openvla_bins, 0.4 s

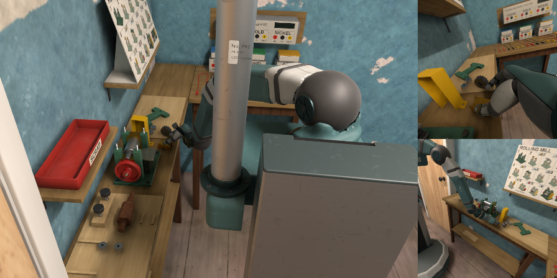R -160 -4 1453, -78 32 55, 33 -54 78, 28, tips 15 17 125, 15 77 126, 6 43 74. Base. Camera 890, 2 -81 -58

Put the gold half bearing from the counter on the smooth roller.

112 131 132 129 125 126 75 128 128 128 128 128 128 128 128 128 128 128 128
